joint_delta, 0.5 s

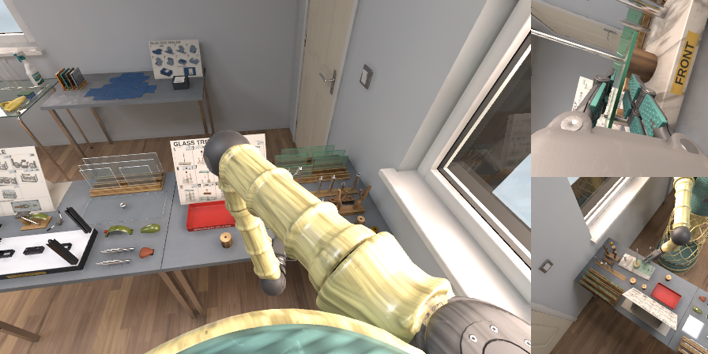R joints 86 -11 -4 111 49 105 -70, 608 -314 75, 82 -58 2, 1 -1 -100, 24. Torso joints 812. Base. Head -23 45. Camera 126 -32 895, 65 -27 -71, -38 -92 0

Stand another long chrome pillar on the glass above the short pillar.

R532511542597493492537500 T498 B500500500 E501500
